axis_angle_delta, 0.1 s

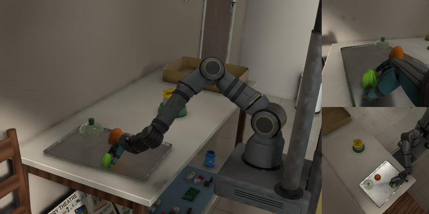R 565 222 19, 48 40 -78, 64 -77 0, 36, tips 13 6 105, 13 72 105, 5 36 62. Base. Camera -130 1354 782, 38 -85 -38, -90 -43 6

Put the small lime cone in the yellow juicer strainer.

position: 0.0 0.0 0.0; gripper: 3.0; thumb: 0.0 0.4 0.0; index: 0.0 -0.6 0.0; middle: 0.0 0.0 0.0
